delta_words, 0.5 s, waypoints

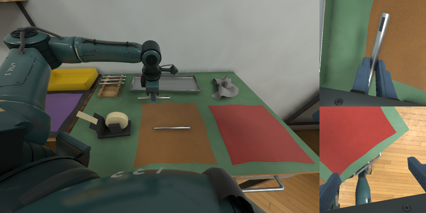R 442 211 155, 0 100 0, 91 0 -42, 110. L -28 343 405, 0 99 17, 3 17 -98, 11. Base. Head 25 45. Camera 1232, 0 71 71, 100 0 0

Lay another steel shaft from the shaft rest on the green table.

R right 0 L right 63 down 11 near 82 tipnear 8 tipright 1 close 11 B500500500 E499500
